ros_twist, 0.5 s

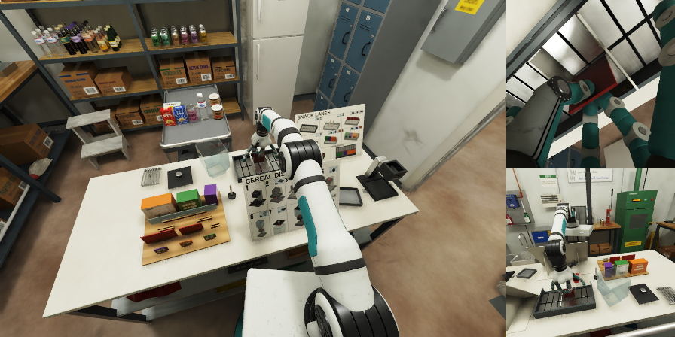R 774 207 100, 1 6 -100, 97 26 3, 1, tips 0 -7 146, 89 -29 145, 5 7 146, -6 8 147, -89 -29 145. Base. Camera 22 193 854, 65 4 -76, 7 -100 0

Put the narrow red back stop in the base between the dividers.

twist: {linear: {x: -0.027, y: -0.010, z: -0.003}, angular: {x: 0.12, y: -0.45, z: 0.20}}
gripper: {position: 0.004}
thumb: {thumb_x: 0.000, thumb_y: 0.000, thumb_z: 0.000}
index: {index_x: 0.000, index_y: 0.000, index_z: 0.000}
middle: {middle_x: 0.000, middle_y: 0.000, middle_z: 0.000}
ring: {ring_x: 0.000, ring_y: 0.000, ring_z: 0.000}
little: {little_x: 0.000, little_y: 0.000, little_z: 0.000}
cmd_vel: {linear: {x: 0.000, y: 0.000}, angular: {z: 0.000}}
